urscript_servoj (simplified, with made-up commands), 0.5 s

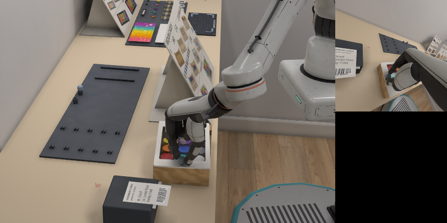R joints -50 45 76 -66 86 94, 591 397 85, 4 -3 -100, 62 -78 5, 5, tips 21 49 176, 22 86 178, 10 64 89, -14 61 80, -31 59 73. Torso joints 523. Base. Camera 801 1549 859, -13 -86 -49, -99 13 2
servoj([-0.8646, 0.7793, 1.3313, -1.1548, 1.5023, 1.6356])
rq_move(246)
set_thumb([0.021, 0.049, 0.176])
set_index([0.022, 0.086, 0.178])
set_middle([0.010, 0.064, 0.089])
set_ring([-0.014, 0.061, 0.080])
set_little([-0.031, 0.059, 0.073])
set_torso([0.523])
set_base([0.000, 0.000, 0.0000])

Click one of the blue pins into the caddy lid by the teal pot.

servoj([-0.8880, 0.7424, 1.3163, -1.1244, 1.5530, 1.5868])
rq_move(212)
set_thumb([0.021, 0.036, 0.177])
set_index([0.021, 0.097, 0.178])
set_middle([0.009, 0.062, 0.100])
set_ring([-0.014, 0.057, 0.089])
set_little([-0.030, 0.057, 0.080])
